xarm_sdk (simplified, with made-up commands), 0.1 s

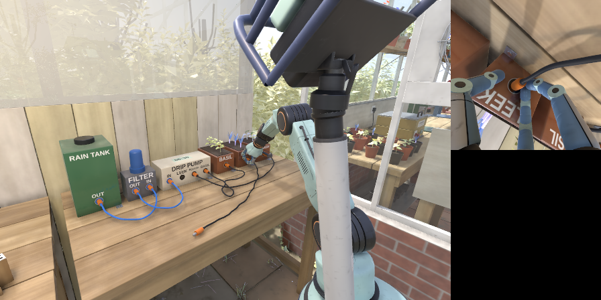R 572 -427 48, 57 -22 -79, 12 98 -18, 26, tips 0 -46 144, 7 4 147, -8 3 147. Base. Camera -129 603 527, 61 -72 -32, -76 -65 1
arm.set_servo_cartesian([572.2, -427.1, 48.4, -167.3, 35.6, -179.8])
arm.set_gripper_position(154)
arm.move_thumb(0.0, -46.1, 143.6)
arm.move_index(7.2, 3.9, 146.8)
arm.move_middle(-7.5, 3.5, 147.1)
base.move(0.0, 0.0, 0.0)

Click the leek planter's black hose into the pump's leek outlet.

arm.set_servo_cartesian([572.2, -427.1, 48.1, -167.3, 35.5, -179.8])
arm.set_gripper_position(116)
arm.move_thumb(0.0, -36.7, 146.3)
arm.move_index(7.1, 4.2, 146.7)
arm.move_middle(-6.9, 4.0, 147.1)
